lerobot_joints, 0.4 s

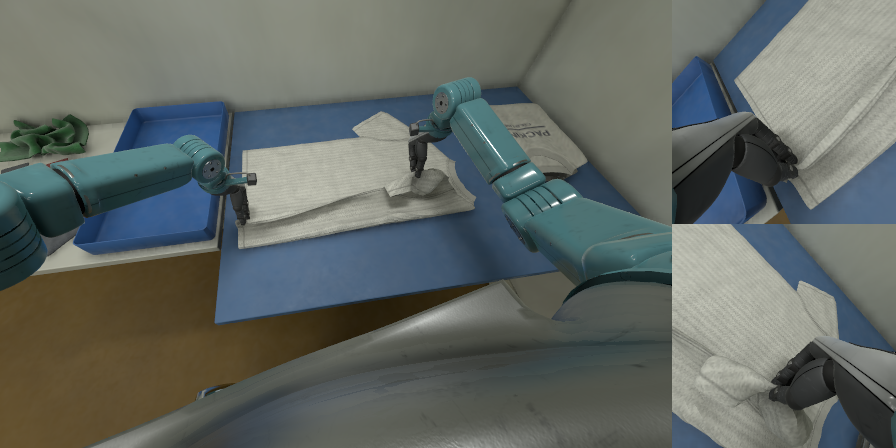R joints 38 36 -15 74 36 -89 12, 506 -405 90, -40 7 -91, 90 -16 -41, 0, tips 16 37 125, 22 50 125, 8 49 124. L joints 84 11 -112 59 83 -54 46, 540 78 58, -40 7 -91, -90 16 41, 0, tips 14 -36 125, 22 -49 125, 5 -48 125. Torso joints 368. Base. Head -20 58. Camera 113 -24 609, 50 -18 -85, -34 -94 0
{"right_j1.pos": 38.4, "right_j2.pos": 35.8, "right_j3.pos": -15.0, "right_j4.pos": 73.9, "right_j5.pos": 36.2, "right_j6.pos": -89.3, "right_j7.pos": 12.1, "right_grip.pos": 0, "right_thumb_x.pos": 15.8, "right_thumb_y.pos": 36.5, "right_thumb_z.pos": 124.9, "right_index_x.pos": 21.5, "right_index_y.pos": 49.7, "right_index_z.pos": 125.5, "right_middle_x.pos": 7.6, "right_middle_y.pos": 49.0, "right_middle_z.pos": 124.5, "left_j1.pos": 84.1, "left_j2.pos": 10.5, "left_j3.pos": -112.4, "left_j4.pos": 59.5, "left_j5.pos": 82.6, "left_j6.pos": -54.3, "left_j7.pos": 45.7, "left_grip.pos": 0, "left_thumb_x.pos": 13.6, "left_thumb_y.pos": -35.9, "left_thumb_z.pos": 125.1, "left_index_x.pos": 21.8, "left_index_y.pos": -48.6, "left_index_z.pos": 125.1, "left_middle_x.pos": 4.6, "left_middle_y.pos": -48.0, "left_middle_z.pos": 125.1, "t1.pos": 367.6, "forward.pos": 0.0, "left.pos": 0.0, "turn_left.pos": 0.0, "pan.pos": -19.9, "tilt.pos": 57.9}

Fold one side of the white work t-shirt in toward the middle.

{"right_j1.pos": 45.7, "right_j2.pos": 31.2, "right_j3.pos": -18.2, "right_j4.pos": 55.8, "right_j5.pos": 34.5, "right_j6.pos": -83.6, "right_j7.pos": 6.2, "right_grip.pos": 0, "right_thumb_x.pos": 20.7, "right_thumb_y.pos": 77.6, "right_thumb_z.pos": 102.9, "right_index_x.pos": 17.9, "right_index_y.pos": 22.8, "right_index_z.pos": 110.5, "right_middle_x.pos": 4.7, "right_middle_y.pos": 37.9, "right_middle_z.pos": 117.9, "left_j1.pos": 79.7, "left_j2.pos": 4.1, "left_j3.pos": -109.5, "left_j4.pos": 43.4, "left_j5.pos": 88.1, "left_j6.pos": -57.0, "left_j7.pos": 34.1, "left_grip.pos": 0, "left_thumb_x.pos": 20.0, "left_thumb_y.pos": -77.1, "left_thumb_z.pos": 103.5, "left_index_x.pos": 17.3, "left_index_y.pos": -23.3, "left_index_z.pos": 110.5, "left_middle_x.pos": 5.1, "left_middle_y.pos": -35.3, "left_middle_z.pos": 117.5, "t1.pos": 367.6, "forward.pos": 0.0, "left.pos": 0.0, "turn_left.pos": 0.0, "pan.pos": -20.0, "tilt.pos": 57.9}
